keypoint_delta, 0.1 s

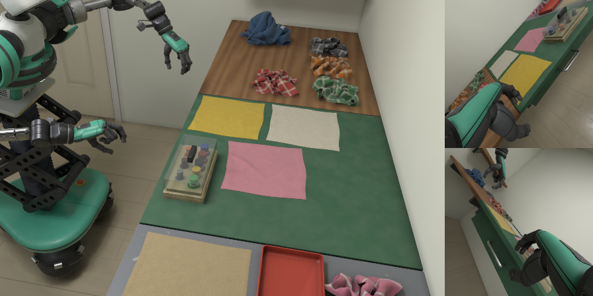R -302 762 1001, 62 77 10, 67 -60 43, 39, tips 15 20 125, 23 74 126, 6 74 126, -10 40 66, -21 39 59. L -144 683 1394, 0 100 0, -86 0 50, 51, tips 15 -13 124, 24 -80 125, 6 -80 125, -10 -40 66, -22 -39 60. Base. Camera 1643, 3 60 80, 100 -5 0

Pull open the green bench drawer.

R502520517521487500513484486t500500500r500500500l500501499 L500500500496500502504500498t500500500i500500500m500500500r500500501l500500500 B500500500
